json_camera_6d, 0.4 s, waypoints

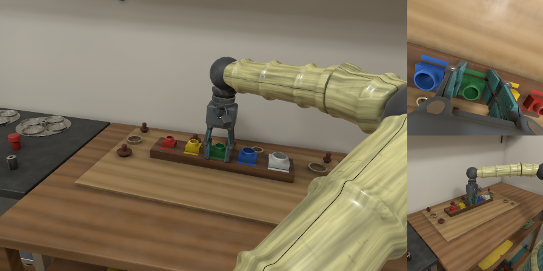R 43 47 862, -7 91 41, -97 -15 17, 47. Base. Camera 461, 7 -90 -42
{"arm": {"position": [0.043, 0.047, 0.862], "rotation": [-0.214, 0.390, -0.895, -0.974, -0.151, 0.168], "gripper": 0.047}, "base": [0.000, 0.000, 0.000]}

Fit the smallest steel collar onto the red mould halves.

{"arm": {"position": [0.044, 0.045, 0.862], "rotation": [-0.214, 0.390, -0.895, -0.974, -0.151, 0.167], "gripper": 0.062}, "base": [0.000, 0.000, 0.000]}
